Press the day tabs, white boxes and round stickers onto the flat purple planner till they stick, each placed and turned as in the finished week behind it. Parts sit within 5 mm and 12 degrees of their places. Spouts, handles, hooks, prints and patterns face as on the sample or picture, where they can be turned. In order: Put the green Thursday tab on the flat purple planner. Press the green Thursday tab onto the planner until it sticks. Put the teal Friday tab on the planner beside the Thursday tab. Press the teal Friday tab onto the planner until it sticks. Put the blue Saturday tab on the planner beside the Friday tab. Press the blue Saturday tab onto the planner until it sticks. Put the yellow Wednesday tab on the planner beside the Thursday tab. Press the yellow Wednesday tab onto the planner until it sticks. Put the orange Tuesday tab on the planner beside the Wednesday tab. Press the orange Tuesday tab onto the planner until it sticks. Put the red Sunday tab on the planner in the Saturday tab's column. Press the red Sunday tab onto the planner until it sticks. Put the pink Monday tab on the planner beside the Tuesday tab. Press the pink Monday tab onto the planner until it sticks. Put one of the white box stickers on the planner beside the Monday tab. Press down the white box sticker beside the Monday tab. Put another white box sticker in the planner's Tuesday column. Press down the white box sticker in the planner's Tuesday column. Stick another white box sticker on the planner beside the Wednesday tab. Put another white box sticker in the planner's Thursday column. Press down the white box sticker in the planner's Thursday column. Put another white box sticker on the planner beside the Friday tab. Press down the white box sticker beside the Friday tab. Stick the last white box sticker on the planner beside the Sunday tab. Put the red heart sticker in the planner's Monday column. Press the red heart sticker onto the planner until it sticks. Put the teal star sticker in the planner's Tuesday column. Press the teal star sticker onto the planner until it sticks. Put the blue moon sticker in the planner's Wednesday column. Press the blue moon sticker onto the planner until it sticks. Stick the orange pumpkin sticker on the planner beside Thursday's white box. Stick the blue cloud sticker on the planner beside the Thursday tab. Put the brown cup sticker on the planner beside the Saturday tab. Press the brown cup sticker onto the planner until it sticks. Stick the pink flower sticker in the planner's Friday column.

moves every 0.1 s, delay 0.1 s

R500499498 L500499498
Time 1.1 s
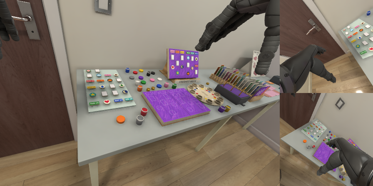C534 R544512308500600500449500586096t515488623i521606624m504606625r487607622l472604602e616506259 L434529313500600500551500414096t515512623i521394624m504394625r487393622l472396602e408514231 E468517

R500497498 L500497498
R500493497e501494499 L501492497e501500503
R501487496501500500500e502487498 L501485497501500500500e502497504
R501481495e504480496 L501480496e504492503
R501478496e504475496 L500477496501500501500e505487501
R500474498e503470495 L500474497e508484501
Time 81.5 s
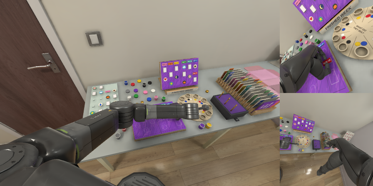C546 R604519290500600500534500594096t515488623i521606624m504606625r487607622l472604602e606500195 L552660349500600498521498402004t518468607i518440607m506456569r490459561l478460555e478602315 E520546

hold
hold
Li500502499
L499500500t500499500i500501500e502496502
Lt500501500i500499500e502496502
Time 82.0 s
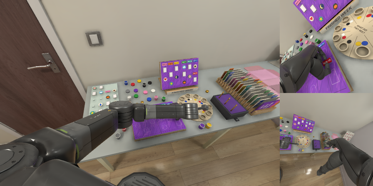C546 R604519290500600500534500594096t515488623i521606624m504606625r487607622l472604602e607500195 L551660349500600498521498402004t518468607i518440607m506456569r490459561l478460555e478602315 E520546

Lt500502500i500499500
Lt500503501i500497500
Lt500502500i499496500m500500502r500500502l500500501e502495503
L499498500m500500504l500500502
L499496500m500500504e502492505
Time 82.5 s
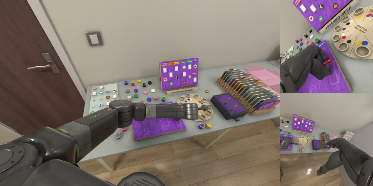C546 R604519290500600500534500594096t515488623i521606624m504606625r487607622l472604602e607500195 L551660349500600498521498402009t518471607i518437608m506457569r490459562l478460556e478600317 E520546

L500494499m500500503r500500502l500500502e501491506
L500491498498500500500m500500502r500500502e501490506
L501493492496500499500r500500502e500495503
L502495486494500499500r500500502
L501500487495500499500l501501501
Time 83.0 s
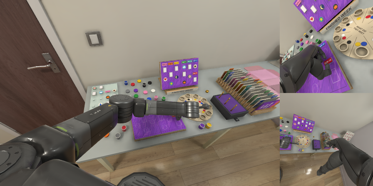C546 R604519290500600500534500594096t515488623i521606624m504606625r487607622l472604602e606500195 L552657347501600494521494402009t518471607i518436608m506457574r490459565l478460558e478597319 E520546

L500503493
L499505497
L499506499l501501501
L499505500m500500501
L499504500
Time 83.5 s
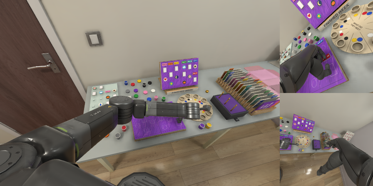C546 R604519290500600500534500594096t515488623i521606624m504606625r487607622l472604602e607500195 L552659344501600491521491403009t518471607i518436607m506457574r490459566l479461559e478598318 E520546

Li500499501
hold
Li500498502
hold
Li499498503
L500500500
L499494500i499498503
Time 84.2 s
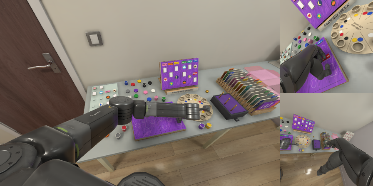C546 R604519290500600500534500594096t515488623i521606624m504606625r487607622l472604602e607500195 L552659345502600492521492403009t518471607i518436607m506457574r490459566l479461560e478598318 E520546

L491488504
L477484512500500500500
L462486519i500501499
L451492524e455495518
L446497526501500500500e451495515
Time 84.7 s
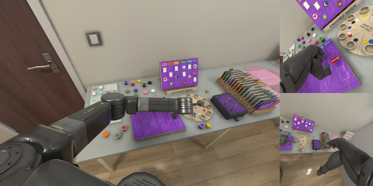C546 R604519290500600500534500594096t515488623i521606624m504606625r487607622l472604602e606500195 L540654351502600492521492403010t518471607i517435609m506457574r490459566l479461560e465597324 E520546

L446498527i500500499e450495512
L446499527e451495507
L446499527501500500500e451494505
L445499527e452492502
L445500527e454492500
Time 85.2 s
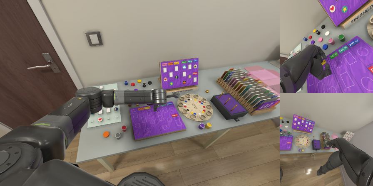C546 R605519289500600500534500594096t515488623i521606624m504606625r487607622l472604602e607500194 L513654364501600494521493402010t518471607i517435608m506457574r490459566l479461560e440594327 E520546

L445499527501500500500e456490497
L445500527e458490495
L445499527501500501500e460489493
L446500527e463489492
L446499527501500500500e465489491
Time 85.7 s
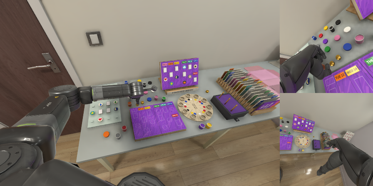C546 R605519290500600500534500594096t515488623i521606624m504606625r487607622l472604602e607500194 L486654378501600495521495402010t518471607i517435608m506457574r490459566l479461560e419588324 E520546

L446499527501500500500e467489490
L446499527502500500500e471489490
L445499527
L447499527
L446499527501500500500
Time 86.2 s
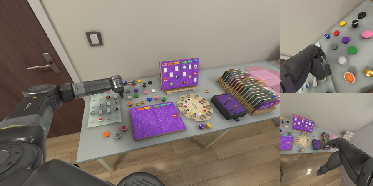C546 R605519290500600500534500594096t515488623i521606624m504606625r487607622l472604602e607500194 L462654390501600496521496402010t518471607i517435608m506457574r490459566l479461560e407584320 E520546

L447500527
L448502526
L457507521501500501500e494496497
L467514516
L481517510
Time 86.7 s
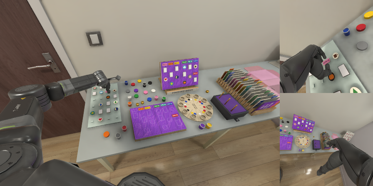C546 R605519290500600500534500594096t515488623i521606624m504606625r487607622l472604602e608500194 L437657403500600498521498402010t518471607i517435608m506457574r490459566l479461560e401581317 E520546

L492516504
L499511500
L501506499
hold
hold
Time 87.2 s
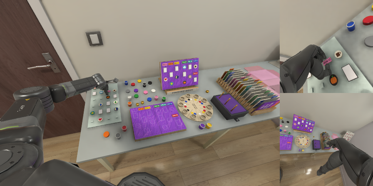C546 R605519290500600500534500594096t515488623i521606624m504606625r487607622l472604602e607500194 L434662404500600498521498402010t518471607i517435608m506457574r490459566l479461560e402584317 E520546

L500499500
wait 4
L501499500
L502499499
hold
hold
hold
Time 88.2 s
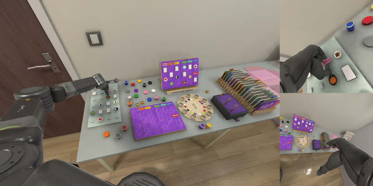C546 R605519290500600500534500594096t515488623i521606624m504606625r487607622l472604602e607500194 L435662404500600498521498402010t518471607i517435608m506457574r490459566l479461560e403584317 E520546

Lt500495500i501505500
hold
Li501505500
Li500505500
Lt500501499i500502499m500500499
Lm500500497r500500497l500500498
Lt500500498l500500497
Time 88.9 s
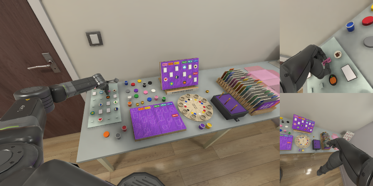C546 R605519290500600500534500594096t515488623i521606624m504606625r487607622l472604602e607500194 L435662404500600498521498402004t518468607i518440608m506457574r490459566l479461560e402584317 E520546

Lt500498499i500503499m500500497r500500497
Lm500500497r500500497l500499498
L500498500l500499498
L500496500m500499498r500499498
L500493500
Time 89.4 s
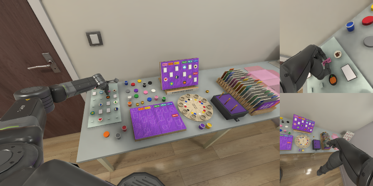C546 R605519290500600500534500594096t515488623i521606624m504606625r487607622l472604602e607500194 L435662404500600498521498402004t518468607i518440608m507457569r490460562l479460556e402584317 E520546

L500490500
L500487500
L500488500
hold
hold
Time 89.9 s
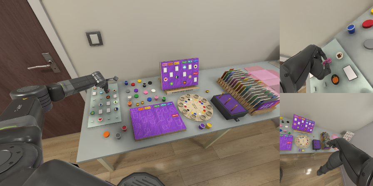C546 R605519290500600500534500594096t515488623i521606624m504606625r487607622l472604602e607500194 L435657404500600498521498402005t518468607i518440608m507456568r490459561l479460555e401582317 E520546

hold
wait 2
L502495498
L505490495
L514489488
L525492479
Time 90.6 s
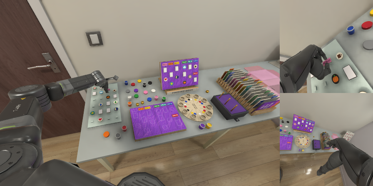C546 R605519290500600500534500594096t515488623i521606624m504606625r487607622l472604602e607500194 L436655403500600498521498402005t518468607i518440608m507456568r490459561l479460555e400581316 E520546

L534496471
L540497466e500501500
L543499463e503502502
L544499463e507505503
L543500463e510508504
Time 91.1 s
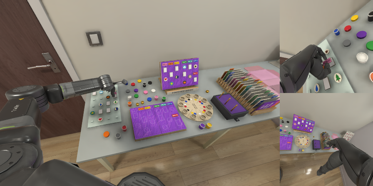C546 R605519289500600500534500594096t515488623i521606624m504606625r487607622l472604602e607500194 L452653389500600498521498402005t518468607i518440608m507456568r490459561l479460555e399581316 E520546

L543499463e513510505
L543500463e517511507
L543499464e519512507
L540501466e522513507
L537503468500499500500e523514507
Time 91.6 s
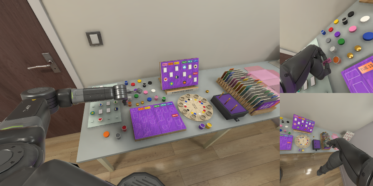C546 R605519290500600500534500594096t515488623i521606624m504606625r487607622l472604602e607500194 L475653369500600498521498402005t518468607i518440608m507456568r490459561l479460555e409588319 E520546

L530507474
L522510480
L511511490
L504511496
L500508500
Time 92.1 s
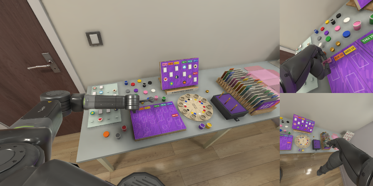C546 R604519289500600500534500594096t515488623i521606624m504606625r487607622l472604602e607500194 L487658359500600499522499402005t518468607i518440608m507456568r490459561l479460555e416593321 E520546

hold
L500501500
hold
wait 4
L498500501
hold
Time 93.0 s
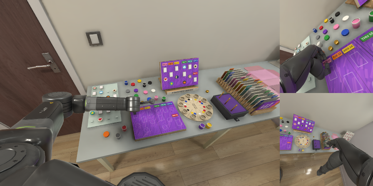C546 R604519289500600500534500594096t515488623i521606624m504606625r487607622l472604602e607500194 L487659359500600498522498402005t518468607i518440608m507456568r490459561l479460555e416594320 E520546

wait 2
Li500502499
L500500501t500499500i500501500
Lt500501500i500499500
L500501501t500502500
Lt500503501i500497500
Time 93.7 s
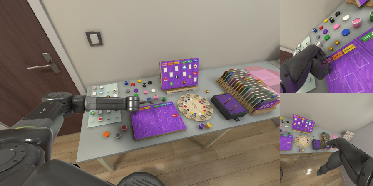C546 R604519289500600500534500594096t515488623i521606624m504606625r487607622l472604602e607500195 L487660360500600498522498402006t517469607i518440608m507456568r490459561l479460555e416594320 E520546

L499500500t500502500i499496500m500500502r500500502l500500502
L499498500m500501504l500501502
L499496500m500501504l501501503
L500493500499500499500m500500503r500500502
L500492498497500499500m500500502r500500502l500500502
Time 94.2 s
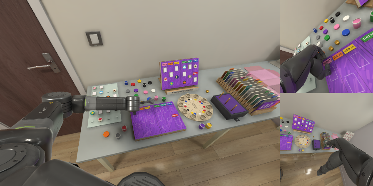C546 R604519289500600500534500594096t515488623i521606624m504606625r487607622l472604602e607500194 L487659360500600498522498402009t517471607i517436608m507457573r490459563l479461558e416594320 E520546

L501493492495500499500
L503496487494500499500r500500502l500500501
L503500488r500501501
L501504493r500501501
L500506497
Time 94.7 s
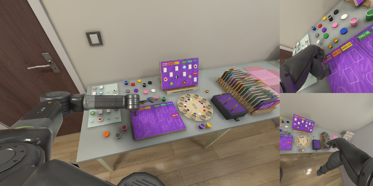C546 R604519289500600500534500594096t515488623i521606624m504606625r487607622l472604602e607500195 L488658355502600492522491403009t518471607i517435608m507457574r490460566l479461559e415594320 E520546

L500506499
L500505500
L500505500
Li500499500
L500504499
